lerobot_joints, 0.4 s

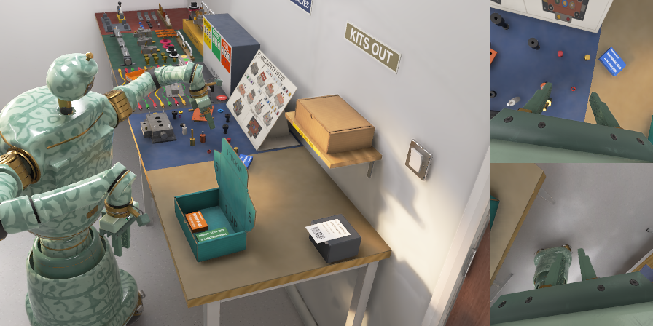R joints 126 50 -98 106 146 -122 95, 497 -252 992, -1 -7 -100, 6 -100 7, 26. L joints 129 104 -90 131 133 -130 113, 362 482 982, 25 16 -96, 66 -75 4, 72. Torso joints 210. Base. Camera 1156 -984 1907, -33 76 -56, 91 42 4
{"right_j1.pos": 126.4, "right_j2.pos": 49.7, "right_j3.pos": -97.9, "right_j4.pos": 106.4, "right_j5.pos": 146.3, "right_j6.pos": -121.6, "right_j7.pos": 94.8, "right_grip.pos": 23, "left_j1.pos": 129.0, "left_j2.pos": 104.1, "left_j3.pos": -89.9, "left_j4.pos": 130.7, "left_j5.pos": 133.0, "left_j6.pos": -129.8, "left_j7.pos": 112.6, "left_grip.pos": 65, "t1.pos": 210.1, "forward.pos": 0.0, "left.pos": 0.0, "turn_left.pos": 0.0}

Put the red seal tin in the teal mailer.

{"right_j1.pos": 126.2, "right_j2.pos": 49.6, "right_j3.pos": -97.9, "right_j4.pos": 106.3, "right_j5.pos": 146.1, "right_j6.pos": -121.6, "right_j7.pos": 94.7, "right_grip.pos": 23, "left_j1.pos": 136.6, "left_j2.pos": 114.9, "left_j3.pos": -94.4, "left_j4.pos": 118.2, "left_j5.pos": 125.0, "left_j6.pos": -130.2, "left_j7.pos": 87.3, "left_grip.pos": 65, "t1.pos": 210.5, "forward.pos": 0.0, "left.pos": 0.0, "turn_left.pos": 0.0}
